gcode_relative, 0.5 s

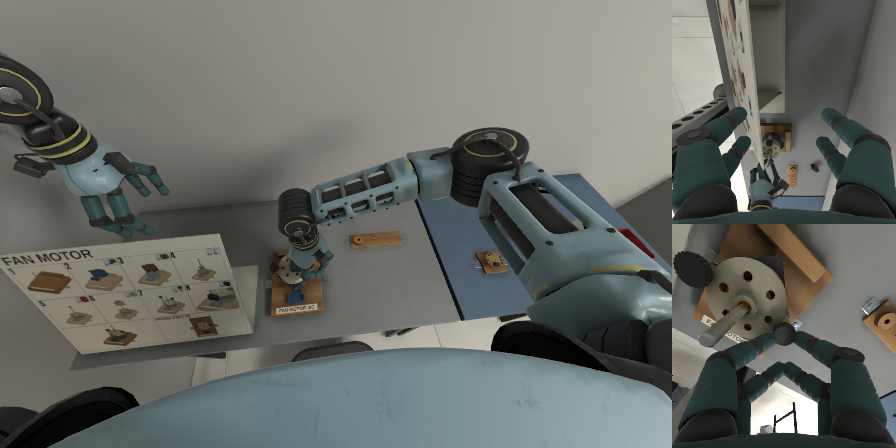R 344 16 909, -7 -6 -100, 61 -79 0, 17, tips 17 -16 130, 19 17 131, -19 5 127, -19 -5 127. L 420 312 1115, 0 0 -100, 100 -3 0, 77, tips 18 47 131, 19 -47 131, -19 -47 131, -19 46 131. Base. Head -8 57. Camera 122 -9 1453, 53 -8 -84, -14 -99 0

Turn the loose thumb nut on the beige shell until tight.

T1 G91 G1 X0.0 Y0.0 Z0.0 A0.0 B0.0 C0.0 S26.2
T1 M100 (thumb) -0.8 -27.6 11.5
T1 M100 (index) 1.0 40.8 20.2
T1 M100 (middle) 0.0 31.5 15.9
T1 M100 (ring) 0.0 -30.6 15.5
T2 G91 G1 X0.0 Y0.0 Z0.0 A0.0 B0.0 C0.0 S77.0
